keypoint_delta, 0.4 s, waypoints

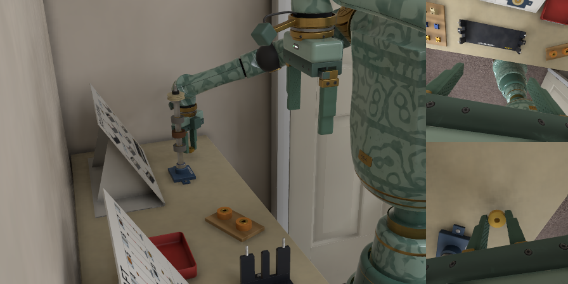R -105 635 1535, 1 100 1, 63 -1 78, 29. L 139 252 731, -1 100 0, -24 -1 97, 110. Base. Camera 671, -2 37 93, 100 4 0

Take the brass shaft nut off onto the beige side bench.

R500512500504500505496500495 L499501500503500500501498499 B500499500
